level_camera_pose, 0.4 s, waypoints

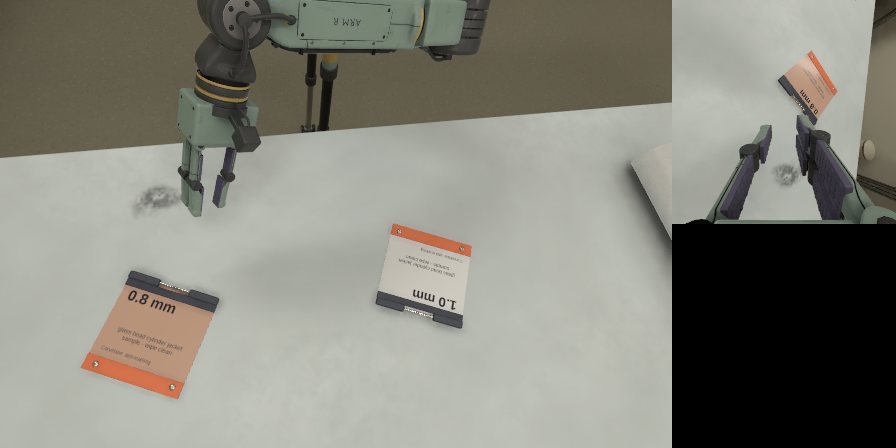R -137 506 246, -22 81 -54, -77 -48 -41, 30. Camera 626, 10 92 38, 99 -10 0
R466627312478581446423452459030

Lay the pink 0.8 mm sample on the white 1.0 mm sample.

R463633295480577439456438435030
